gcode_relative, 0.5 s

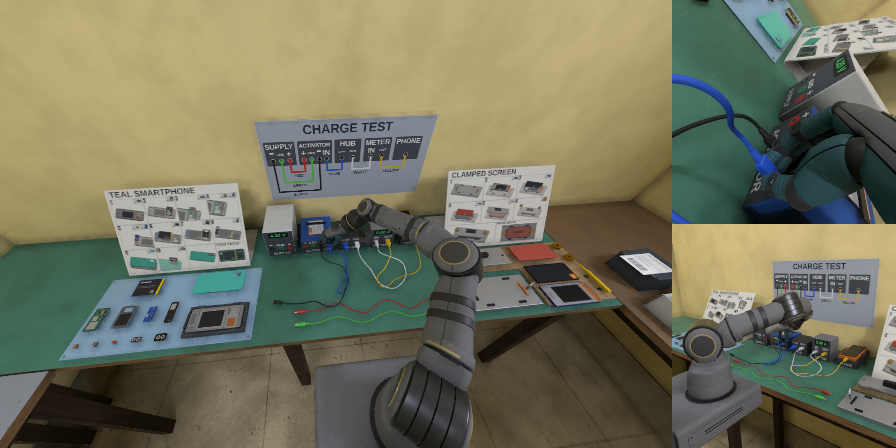R 567 118 51, 10 12 -99, 8 99 13, 7, tips 13 31 104, 21 50 106, 9 51 106. Base. Head -6 44. Camera 19 150 690, 72 -7 -69, -10 -99 0

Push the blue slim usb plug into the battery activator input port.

G91 G1 X2.2 Y-0.4 Z-0.5 A0.2 B-2.8 C0.2 S0.0
